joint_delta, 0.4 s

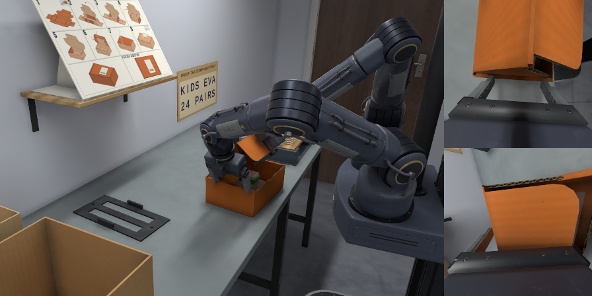R joints -85 63 -58 116 -13 9 160, 471 -12 162, 68 -15 -71, -70 16 -70, 110. L joints 35 52 48 96 -39 57 -75, 474 141 98, -9 -41 -91, -98 22 -1, 100. Torso joints 491. Base. Camera 183 1116 613, 29 -88 -37, -94 -33 3

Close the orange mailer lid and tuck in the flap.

R462546461508576482457500 L493507489502488492506501 T499 B500500500
